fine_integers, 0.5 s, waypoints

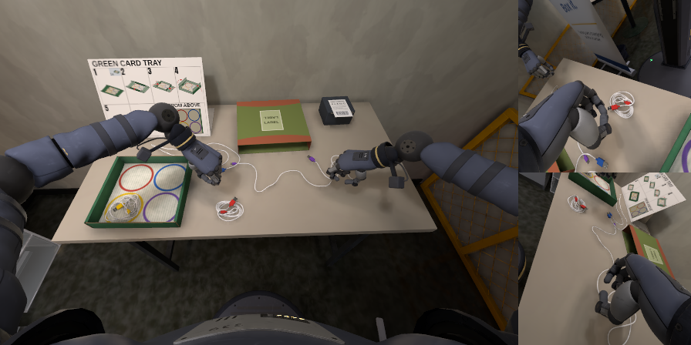R 491 -258 897, 0 0 -100, 40 92 0, 6, tips 17 32 106, 18 62 108, 6 44 75, -10 40 66, -21 39 59. L 480 152 914, 0 0 -100, 48 88 0, 0, tips 17 -41 106, 19 -52 107, 7 -44 69, -10 -41 61, -22 -40 55. Base. Head 0 54. Camera 123 0 1461, 58 0 -81, 0 -100 0
49093,-25823,89739,-6419,-30731,-43,620,1722,3191,10624,1812,6220,10799,627,4401,7451,-958,4024,6638,-2132,3918,5918,47956,15196,91427,-7701,-30436,25,0,1741,-4082,10574,1909,-5230,10738,682,-4390,6868,-988,-4068,6104,-2162,-4036,5511,0,0,0,1,9484

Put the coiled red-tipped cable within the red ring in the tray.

49109,-25864,89708,-6419,-30730,-44,630,1805,3217,10629,1825,6208,10766,622,4355,7401,-958,4026,6593,-2138,3922,5869,47531,14675,90425,-4301,-31097,21,139,1641,-3183,10774,1809,-6230,10838,582,-4386,7048,-985,-4110,6250,-2162,-4052,5593,0,4,-3,6,9484
